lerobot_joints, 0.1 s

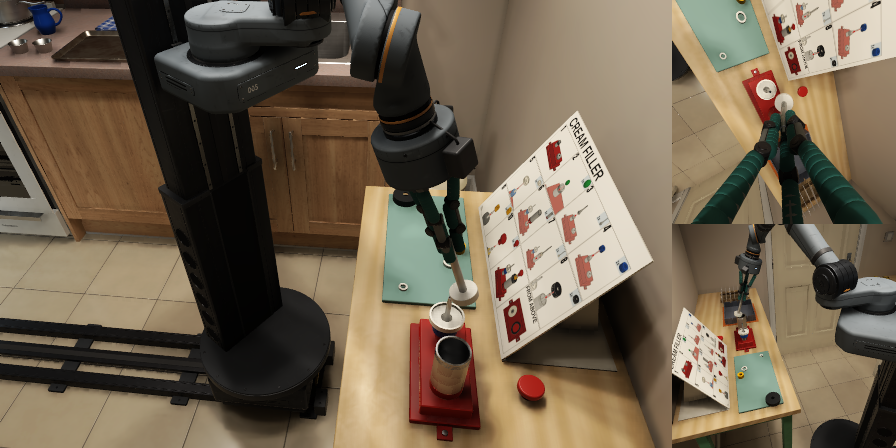R joints -35 68 46 78 8 58 -30, 645 -101 1135, 29 18 -94, 50 81 31, 11. Torso joints 962. Base. Camera 863 -567 1615, -51 55 -66, 75 66 -2
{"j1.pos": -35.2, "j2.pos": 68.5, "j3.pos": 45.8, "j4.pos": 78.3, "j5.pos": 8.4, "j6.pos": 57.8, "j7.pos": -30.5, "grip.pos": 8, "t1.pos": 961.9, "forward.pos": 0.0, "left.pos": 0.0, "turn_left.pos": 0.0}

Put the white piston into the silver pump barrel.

{"j1.pos": -24.1, "j2.pos": 50.5, "j3.pos": 50.9, "j4.pos": 64.2, "j5.pos": -9.6, "j6.pos": 69.7, "j7.pos": -10.9, "grip.pos": 6, "t1.pos": 961.9, "forward.pos": 0.0, "left.pos": 0.0, "turn_left.pos": 0.0}
